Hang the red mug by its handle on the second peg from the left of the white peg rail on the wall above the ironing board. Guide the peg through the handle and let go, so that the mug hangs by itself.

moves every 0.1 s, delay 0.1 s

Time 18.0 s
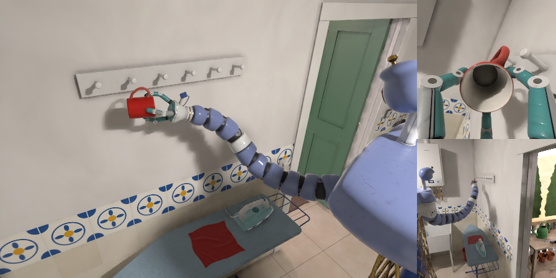C528 R441581463412470463458511590072t500456646i538522646m463522646e549650478

R495481503500502499500
R493478505501502499500
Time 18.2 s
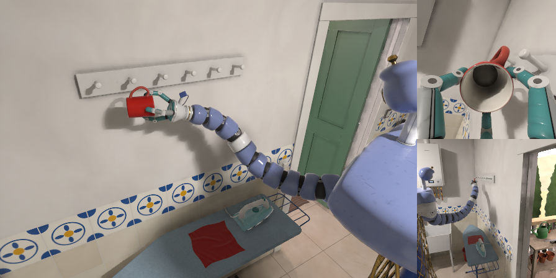C528 R440579464412470464459511590072t500456646i538522646m463522646e548647478

R492479507501502498500
R492482510501503498500
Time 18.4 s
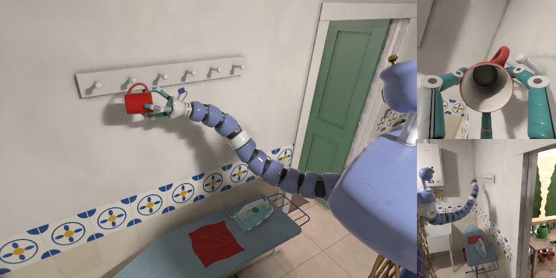C528 R439576465411471464460511591072t500456646i538522646m463522646e547642478

R492487511500503498500
R493491512500503498500
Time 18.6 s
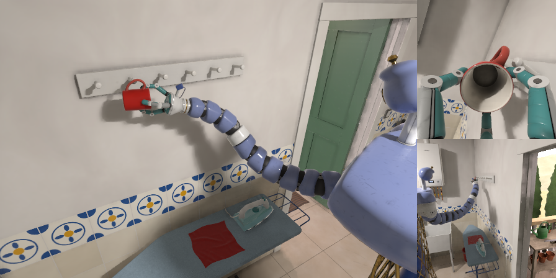C528 R438574466411472465461511591072t500456646i538522646m463522646e547640479

R494496512
R494499514
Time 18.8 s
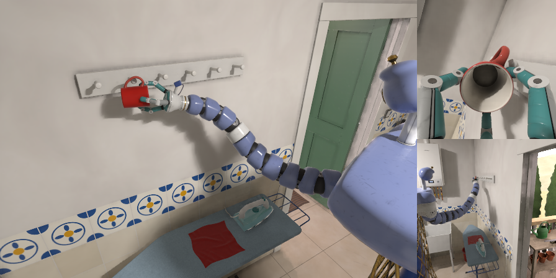C528 R436572469410473466462511592072t500456646i538522646m463522646e547636479

R493501515
R493501515m538474480
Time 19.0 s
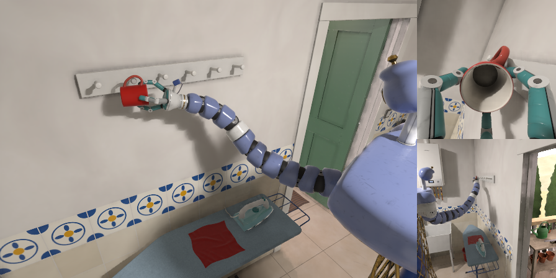C528 R435572471409473467463511592072t500456646i538522646m463522646e547634481

R493501515
R494500513
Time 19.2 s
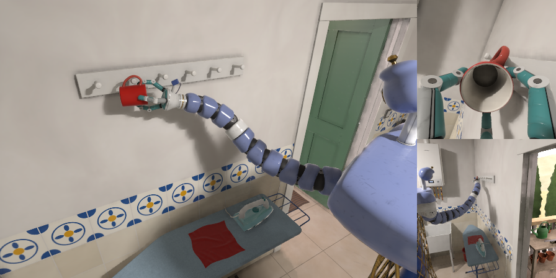C528 R433573474409474467463512592072t500456646i538522646m463522646e546633483

R494501512
R494504512
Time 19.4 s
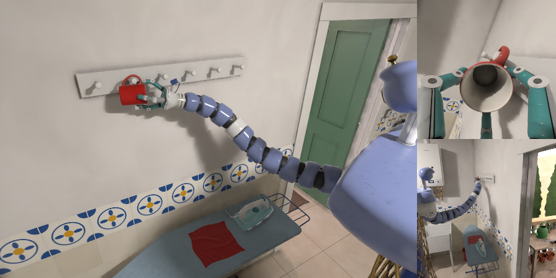C528 R432573476409473467463511592072t500456646i538522646m462522646e546631484

R494505509
R495505506
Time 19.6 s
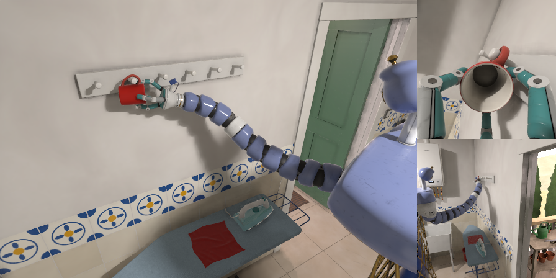C528 R430573478409474467463511592072t500456646i538522646m462522646e546631485

R497504502
R499502500
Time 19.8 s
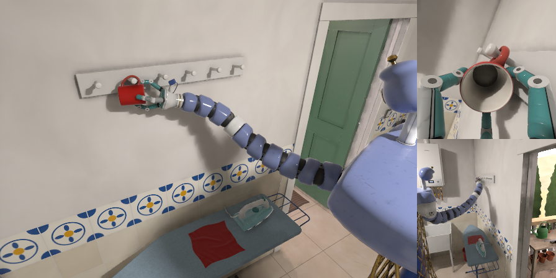C528 R429575479409473467463511592072t500456646i538522646m462522646e546630486

hold
hold
